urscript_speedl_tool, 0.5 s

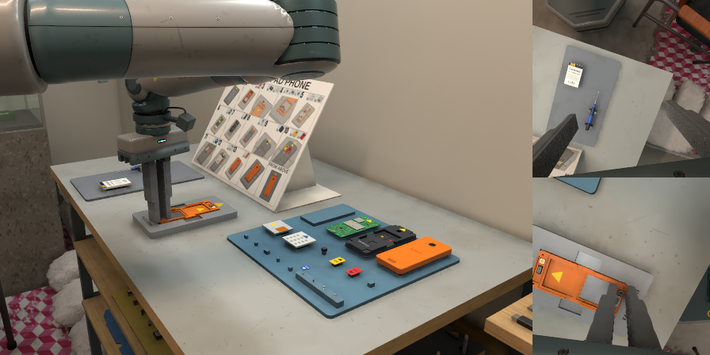R -208 370 843, 0 100 0, -67 0 -74, 14. L -454 144 1176, 0 100 0, -87 0 50, 128. Base. Camera 402, 0 33 94, 100 0 0

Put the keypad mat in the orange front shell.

speedl(in_tool([0.005, 0.000, -0.032, 0.00, 0.00, 0.00]), a=5) # right
rq_move(227) # right
speedl(in_tool([0.000, 0.000, 0.000, 0.00, 0.00, 0.00]), a=5) # left
rq_move(0) # left
set_base([0.000, 0.000, 0.000])
